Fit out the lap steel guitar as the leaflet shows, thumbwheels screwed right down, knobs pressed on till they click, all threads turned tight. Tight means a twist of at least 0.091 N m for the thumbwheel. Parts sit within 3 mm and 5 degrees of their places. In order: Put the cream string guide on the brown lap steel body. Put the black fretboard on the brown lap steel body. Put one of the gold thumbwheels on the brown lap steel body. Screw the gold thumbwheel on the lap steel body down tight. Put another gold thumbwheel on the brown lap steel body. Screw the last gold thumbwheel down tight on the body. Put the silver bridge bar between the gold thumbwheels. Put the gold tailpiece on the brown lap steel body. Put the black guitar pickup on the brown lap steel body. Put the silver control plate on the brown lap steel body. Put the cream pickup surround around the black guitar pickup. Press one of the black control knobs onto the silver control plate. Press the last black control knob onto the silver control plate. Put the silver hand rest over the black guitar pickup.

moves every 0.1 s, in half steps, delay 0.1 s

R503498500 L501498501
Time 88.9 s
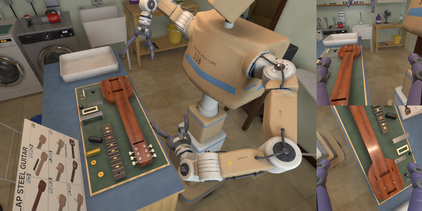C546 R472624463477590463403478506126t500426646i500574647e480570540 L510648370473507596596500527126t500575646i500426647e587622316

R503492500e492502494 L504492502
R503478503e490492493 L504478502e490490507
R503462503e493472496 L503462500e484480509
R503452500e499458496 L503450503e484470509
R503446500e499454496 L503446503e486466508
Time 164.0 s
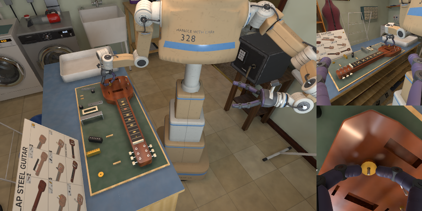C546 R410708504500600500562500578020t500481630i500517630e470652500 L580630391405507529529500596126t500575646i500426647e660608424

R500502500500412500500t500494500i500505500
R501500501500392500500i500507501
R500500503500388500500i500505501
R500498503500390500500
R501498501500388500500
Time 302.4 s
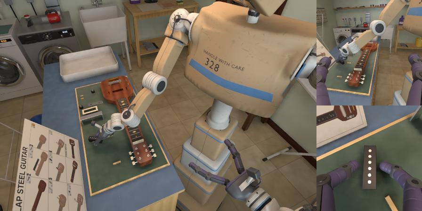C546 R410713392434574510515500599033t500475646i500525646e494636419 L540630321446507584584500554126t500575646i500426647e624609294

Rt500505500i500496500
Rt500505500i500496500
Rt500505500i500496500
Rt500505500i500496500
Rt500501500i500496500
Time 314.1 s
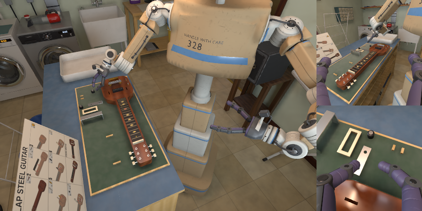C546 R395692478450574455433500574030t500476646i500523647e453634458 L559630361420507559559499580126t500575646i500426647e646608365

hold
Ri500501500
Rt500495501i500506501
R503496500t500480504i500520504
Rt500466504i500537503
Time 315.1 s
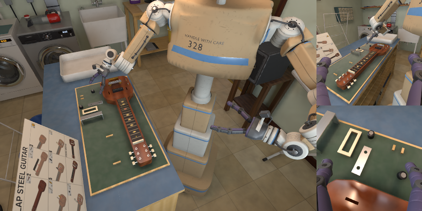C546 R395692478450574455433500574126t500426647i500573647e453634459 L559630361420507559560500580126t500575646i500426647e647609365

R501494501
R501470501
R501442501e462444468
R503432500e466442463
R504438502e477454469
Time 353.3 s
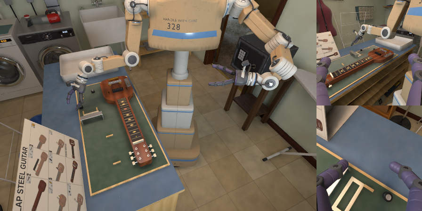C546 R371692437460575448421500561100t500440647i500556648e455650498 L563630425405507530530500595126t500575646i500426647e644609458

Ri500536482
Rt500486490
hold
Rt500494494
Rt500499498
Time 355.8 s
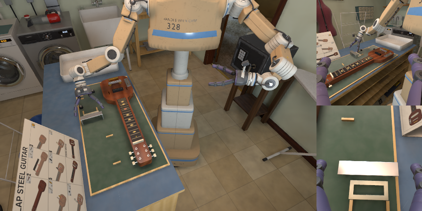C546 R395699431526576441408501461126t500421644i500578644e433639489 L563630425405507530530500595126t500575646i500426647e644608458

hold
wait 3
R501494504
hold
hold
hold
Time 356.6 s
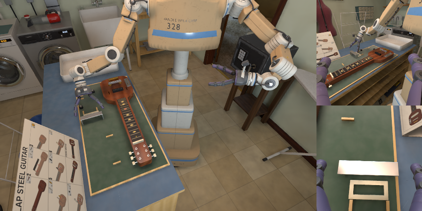C546 R395699431525576441408500461126t500421644i500578644e433639489 L563630425405507530530500595126t500575646i500426647e644608458

R503514500
R504532499
R504538502
R503534503
R501526504
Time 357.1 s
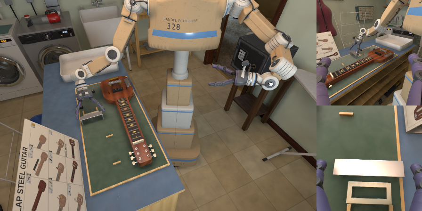C546 R395707431526576441408501461126t500421644i500578644e432640493 L563630425405507530530500595126t500575646i500426647e644608458

R500518503
R503508503
R503500503
hold
Rt500508502i500495502
Rt500509502
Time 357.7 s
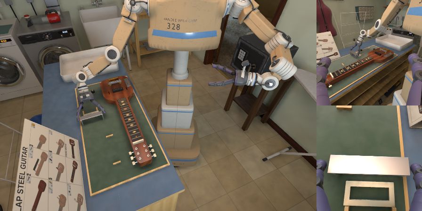C546 R395710431525576441408500461126t500421644i500578644e431640494 L563630425405507530530500595126t500575646i500426647e644608458

Rt500507502i500496502
Rt500503501i500494501
Rt500500501i500493501
Rt500504502i500493503
Rt500514504i500481506
Rt500524505i500467506
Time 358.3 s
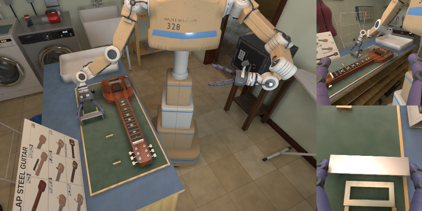C546 R395710431525576441408501461126t500429646i500571647e431640494 L563630425405507530530500595126t500575646i500426647e644608458

Rt500526505i500461505
Rt500526504
hold
Rt500525504
hold
R501492501
R501472501
R503446500
R503422497
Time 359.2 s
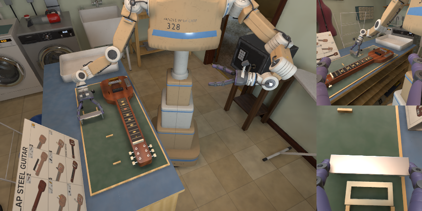C546 R395704431525577441408500461123t500430647i500570647e433640492 L563630425405507530530500595126t500575646i500426647e644608458

R507410490e519478438
R518420469e528472427
R532442446e530478444
R536486436
R532528443
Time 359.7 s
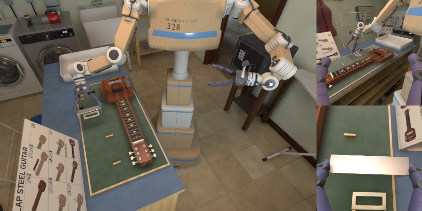C546 R400690420525577441408500461123t500430647i500570647e440636479 L563630425405507530530499595126t500575646i500426647e644608458

R522554465
R508558488
R501552499
R501540504
R500520506
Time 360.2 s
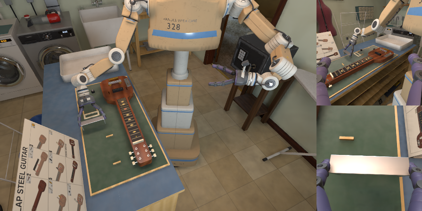C546 R403704415526576441408501461123t500430647i500570647e437639486 L563630425405507530530500595126t500575646i500426647e645609458

R501504504
hold
hold
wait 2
R503498503
R503502503
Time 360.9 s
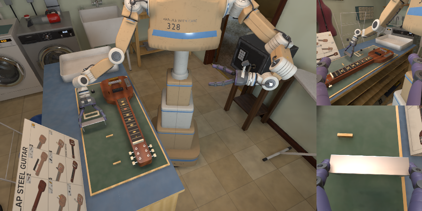C546 R403705415525576441408500461123t500430647i500570647e437640487 L563630425405507530530500595126t500575646i500426647e644609458

R501504504
R500504503
R500506503
R501506504
R501506504
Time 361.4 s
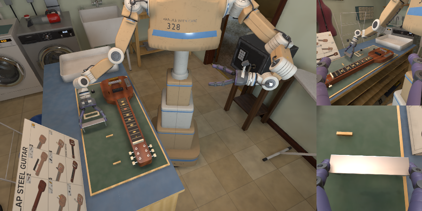C546 R403707415525576441408501461123t500430647i500570647e435639487 L563630425405507530530500595126t500575646i500426647e644609458

R503506503
R501504501
R501504501
R501504501
hold
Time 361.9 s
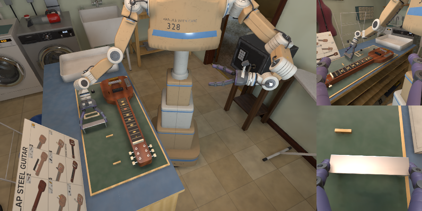C546 R403710415525576441408500461123t500430647i500570647e434639488 L563630425405507530530500595126t500575646i500426647e644609458

R503496503
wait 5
Rt500523504i500466505
Rt500510503i500485504
Rt500499500i500501500
Rt500497500i500502500
Rt500496499i500503499
Rt500495498i500504498
Rt500495498i500504498
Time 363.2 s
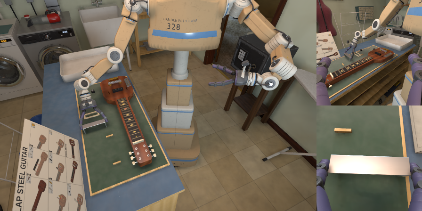C546 R403710415525577441408500461126t500426646i500575646e434639488 L563630425405507530530500595126t500575646i500426647e644609458

Rt500497499i500502499
hold
R501482501
R501462501
R501444501
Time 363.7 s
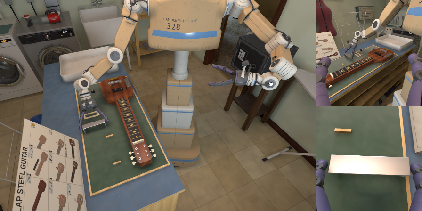C546 R403708415525577441408500461126t500422644i500577645e436639487 L563630425405507530530500595126t500575646i500426647e644609458

R503436503
R503436503
R501440501
R501460501
R501480501
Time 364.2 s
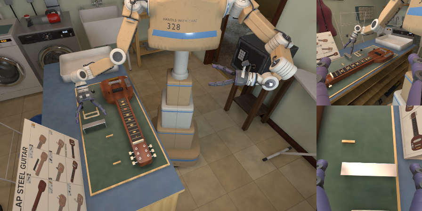C546 R403693415525577441408500462126t500422644i500577645e441638481 L563630425405507530530500595126t500575646i500426647e644609458

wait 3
Rt500501500
Rt500502501i500499501
Rt500502501i500498501
Rt500502502i500497502
Rt500502501
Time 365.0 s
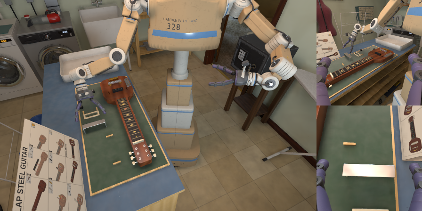C546 R403692415525576441408500461126t500424645i500576646e440638481 L563630425405507530530500595126t500575646i500426647e644609458

hold
hold
hold
R498498515506514503500t500502500i500497500
R495498527513528505500t500512500i500488500
R496496528514534503500t500512500i500488500
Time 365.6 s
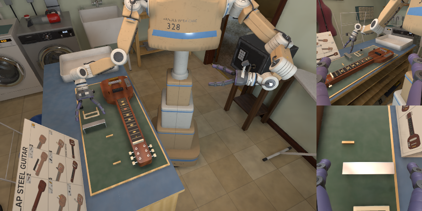C546 R402692418518579442404500471122t500430646i500569647e445640481 L563630425405507530530500595126t500575646i500426647e644609458

R495494524514534503500t500510500i500489500
R494496522514532503500t500507500i500489500
R495498521515532502500t500505500i500489500
R495498521514534500500t500505500i500489500
R496496520514534500500t500506500i500489499
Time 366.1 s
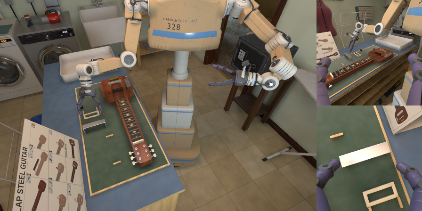C546 R400692423500587451400501501091t500444646i500551647e454645486 L563630425405507530530500595126t500575646i500426647e644609458

R495496518514532500500t500507499i500489494
R495496518514532498500t500508499i500488489
R495498518514532498500t500508499i500488486
R495498518514534498500t500508496i500496493
R495498518513534496500t500508492i500497494
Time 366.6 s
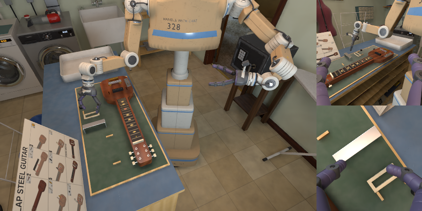C546 R399693428488593465405500532060t500456645i500533634e453649494 L563630425405507530530500595126t500575646i500426647e644609458

R492496518513534493500t500509490
R494496517513532493500t500505493
R492498518513532493500t500503496
R492500518512532492500t500502496
R494500517512532492500t500503495
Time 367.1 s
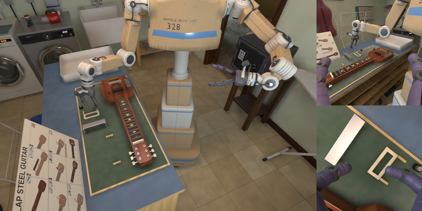C546 R396693432486597480419500559050t500465634i500532631e447648496 L563630425405507530530500595126t500575646i500426647e644609458

R494500520513532491500t500503499i500497499
R494500520512532489500t500504501i500491497
R492502518509532489500t500501499i500500501
R492506518509534489500i500503501
R492508518509534489500
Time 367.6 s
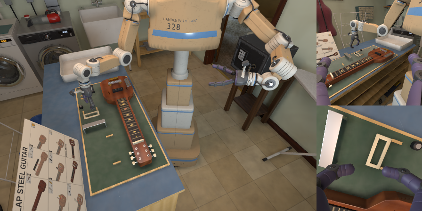C546 R394695437492599494441500581044t500469631i500529630e442645494 L563630425405507530530500595126t500575646i500426647e644609458

R494512520508532488500
R492522521506528489500
R494532520505524490500
R495542513503514494500
R498548507
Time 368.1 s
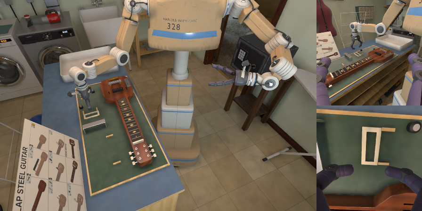C546 R393703442501600500461500592047t500468630i500531630e439643492 L563630425405507530530500595126t500575646i500426647e644609458

R501530504
hold
hold
hold
R499518501
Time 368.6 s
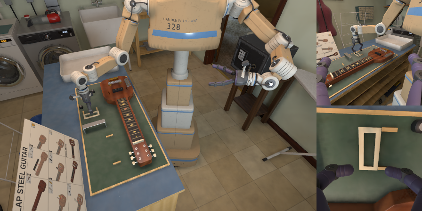C546 R393707442500600500461500592047t500468630i500532630e439643492 L563630425405507530530500595126t500575646i500426647e644609458

R499540501
R500546500
R501544501
R501534501
R501522501
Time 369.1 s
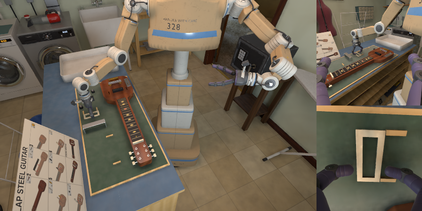C546 R392718442501600501461500592047t500468630i500532630e437641490 L563630425405507530530500595126t500575646i500426647e644609458

R500510503
R501500504
hold
hold
hold
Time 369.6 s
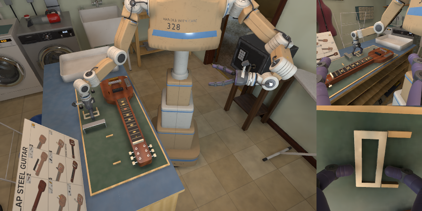C546 R392720442500600500461500592047t500468630i500532630e437641490 L563630425405507530530500595126t500575646i500426647e644609458

hold
R501498501t500504500i500495500
hold
Rt500506500i500495500
Rt500505500i500495500
Rt500500499i500499500
R501498504t500501499i500496499
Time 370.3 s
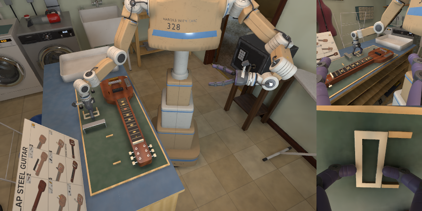C546 R392720441500600500461500592037t500473631i500527631e436641489 L563630425405507530530500595126t500575646i500426647e644609458

R501500504t500502498i500495498
Rt500504499i500495498
hold
Ri500494499
Rt500505499i500493498
hold
R503490503
R503480503t500506498i500491497
R500458503
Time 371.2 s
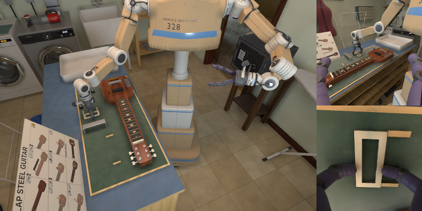C546 R392718442500600500461500592037t500473630i500526630e437642490 L563630425405507530530500595126t500575646i500426647e644609458

R501436501
R501416501
R501406501
R501408501
R501422501
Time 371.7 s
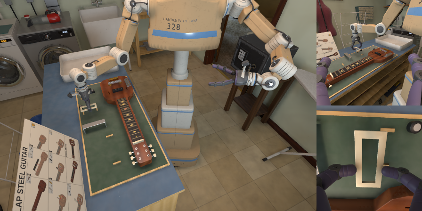C546 R392698442500600500461500592037t500473630i500526630e439643492 L563630425405507530530500595126t500575646i500426647e644609458

R501452501
hold
hold
hold
hold
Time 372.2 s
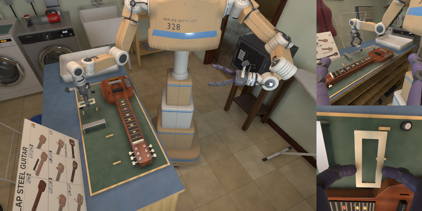C546 R392692442500600500461500592037t500473630i500526630e438643491 L563630425405507530530500595126t500575646i500426647e644609458

B499500499
B491496490
B477491474
B465487461
B459485454
B461485457
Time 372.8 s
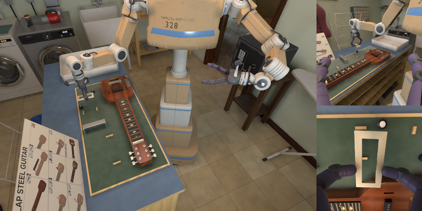C546 R383692465500600500469500595037t500473630i500526630e432643515 L552630434408507538538500593126t500575646i500426647e634609461

B470488467
B486494484
R506496489501500501500
R506496492
hold
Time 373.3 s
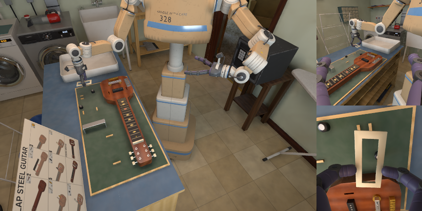C546 R375692487500600500477500597037t500473630i500526630e429643529 L541630443411507545545499589126t500575646i500426647e626608462

hold
hold
hold
hold
hold
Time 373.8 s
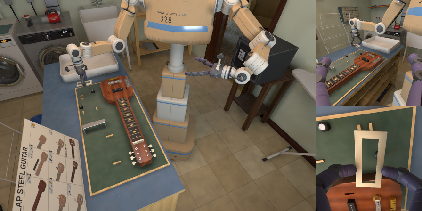C546 R375692488500600500477500597037t500473630i500526630e429643529 L541630444411507545545500589126t500575646i500426647e627609462

hold
R528496504498498507500
R558498506495496515500
R583500507494494522500
R597500505493492525500
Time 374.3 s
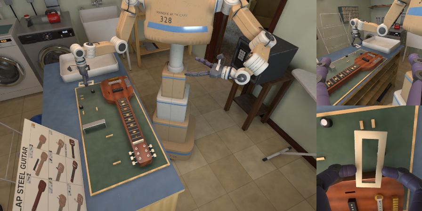C546 R383692488492600498475500597037t500473630i500526630e438649537 L541630443411507545545500589126t500575646i500426647e627609462

R605500504495490518500
R606500505498490507500
R602502504502490490500
R596502503506490478500
R588502503510490469500
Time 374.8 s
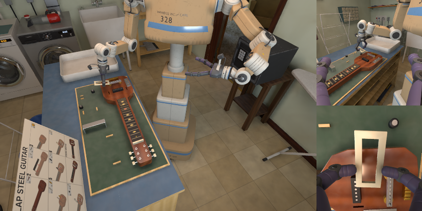C546 R409693488486599495467500594037t500473630i500526630e449653549 L541630443411507545545500589126t500575646i500426647e627608462

R582506503511492468500
R568518502511494473500
R554530502509496478500
R531536504
R511534503
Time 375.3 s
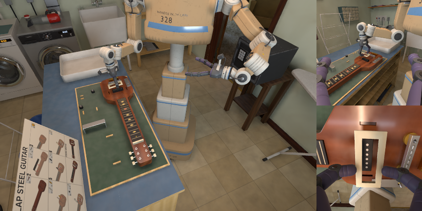C546 R428698489509600504461500592037t500473630i500526630e457654545 L542630443411507545545500589126t500575646i500426647e627609462

R503520503
hold
hold
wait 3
R497498503
hold
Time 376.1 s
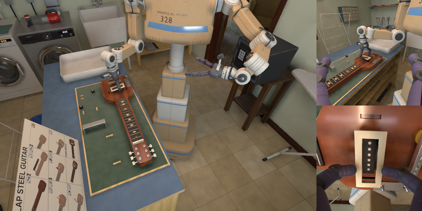C546 R429702489509599504461500592037t500473630i500526630e458654545 L541630443411507545545500589126t500575646i500426647e627608462

hold
R499498501
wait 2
R499502501
R499506501499500501500
R499506501
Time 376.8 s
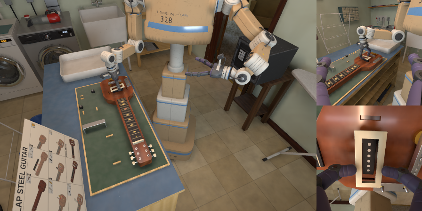C546 R428703489509600504461500592037t500473630i500526630e458654545 L541630443411507545545500589126t500575646i500426647e627608462

R499506501497500503500
R497504500
R500504500
hold
R501500501
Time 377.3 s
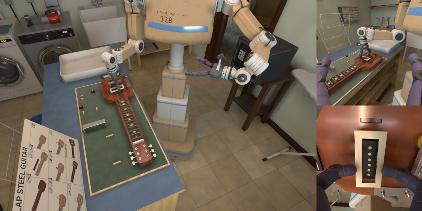C546 R428705488508600502461501592037t500473630i500526630e458654545 L541630443411507545545500589126t500575646i500426647e627608462

hold
R498498504
hold
R498498504
R500500503500500503500
R503502503
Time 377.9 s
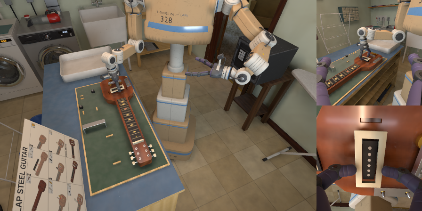C546 R428705489508600502461501592037t500473630i500526630e458654546 L541630443411507545545500589126t500575646i500426647e627608462

R503502503498500504500
R506502503
R503502503498500504500
R503502503497500506500
R500504503497500506500
